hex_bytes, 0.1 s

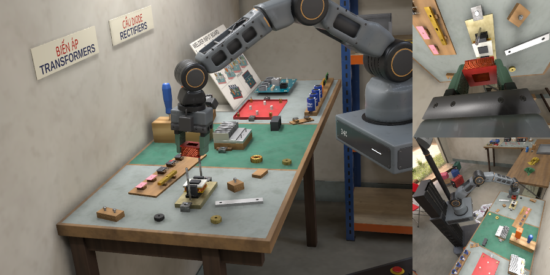R -89 509 1368, -9 100 -3, 93 8 -35, 52. Base. Camera 644, -4 33 94, 99 10 0

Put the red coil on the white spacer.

7F18038BE7C882E7EA8E2800800800
